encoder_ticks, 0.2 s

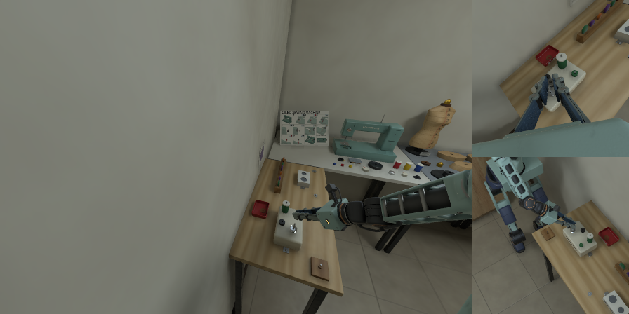R joints 38 30 30 122 67 32 51, 536 80 153, 40 60 -69, 83 -56 0, 14. Torso joints 284. Camera 4 165 703, 81 28 -52, 32 -95 0
2483,2385,2387,3436,2809,2407,2629,14,284

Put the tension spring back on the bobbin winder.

2496,2380,2401,3466,2836,2401,2596,10,283
